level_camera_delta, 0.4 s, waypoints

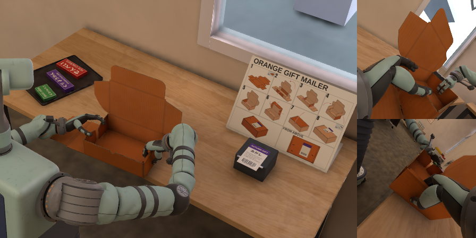R -16 1292 1269, -8 100 5, -87 -10 48, 3, tips 12 33 102, 18 48 104, 3 49 103. L -222 1244 1376, 84 3 -54, -54 12 -83, 61, tips 17 -4 105, 18 -77 105, 5 -78 105. Base. Camera 1323, 4 65 76, 100 -6 0

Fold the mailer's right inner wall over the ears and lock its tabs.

R501500500514500525497t506531481i498479489m501490495 L501503500500500500502t496502500i500500500m499500500 B500500500
